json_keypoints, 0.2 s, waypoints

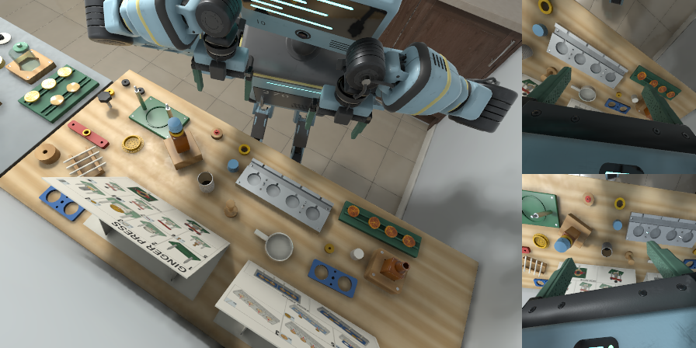R 321 -177 345, 0 0 -100, 0 100 0, 110. L 350 111 316, 0 0 -100, 0 100 0, 110. Base. Camera 802 -33 888, -45 -1 -89, -19 98 8
{"right": {"points": [320.9, -177.3, 465.0, 320.8, -242.3, 345.0, 320.9, -112.3, 345.0]}, "left": {"points": [349.8, 110.7, 436.0, 349.7, 175.7, 316.0, 349.7, 45.7, 316.0]}, "base": [0.0, 0.0, 0.000]}

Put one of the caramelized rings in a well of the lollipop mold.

{"right": {"points": [319.8, -177.4, 465.2, 319.8, -242.4, 345.2, 319.8, -112.4, 345.2]}, "left": {"points": [348.6, 110.6, 436.3, 348.6, 175.6, 316.3, 348.7, 45.6, 316.3]}, "base": [51.4, 16.0, -0.001]}
